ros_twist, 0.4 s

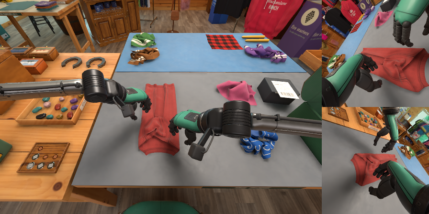R 354 -69 78, 0 0 -100, 72 70 0, 38, tips 15 21 124, 21 73 125, 4 73 125, -12 74 121, -28 76 109. L 450 78 87, 1 0 -100, -72 70 -1, 38, tips 15 -20 124, 21 -73 126, 4 -74 125, -12 -74 121, -28 -76 109. Base. Head 0 43. Camera 133 0 498, 65 0 -76, 0 -100 0

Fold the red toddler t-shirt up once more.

right_twist: {linear: {x: 0.000, y: 0.000, z: -0.017}, angular: {x: -0.02, y: 0.00, z: -0.35}}
right_gripper: {position: 0.038}
right_thumb: {thumb_x: 0.000, thumb_y: 0.000, thumb_z: 0.000}
right_index: {index_x: 0.000, index_y: 0.000, index_z: 0.000}
right_middle: {middle_x: 0.000, middle_y: 0.000, middle_z: 0.000}
right_ring: {ring_x: 0.000, ring_y: 0.000, ring_z: 0.000}
right_little: {little_x: 0.000, little_y: 0.000, little_z: 0.000}
left_twist: {linear: {x: -0.132, y: -0.011, z: -0.026}, angular: {x: -0.01, y: 0.01, z: 0.41}}
left_gripper: {position: 0.038}
left_thumb: {thumb_x: 0.000, thumb_y: 0.000, thumb_z: 0.000}
left_index: {index_x: 0.000, index_y: 0.000, index_z: 0.000}
left_middle: {middle_x: 0.000, middle_y: 0.000, middle_z: 0.000}
left_ring: {ring_x: 0.000, ring_y: 0.000, ring_z: 0.000}
left_little: {little_x: 0.000, little_y: 0.000, little_z: 0.000}
cmd_vel: {linear: {x: 0.000, y: 0.000}, angular: {z: 0.000}}
head: {pan: 0.00, tilt: 0.00}
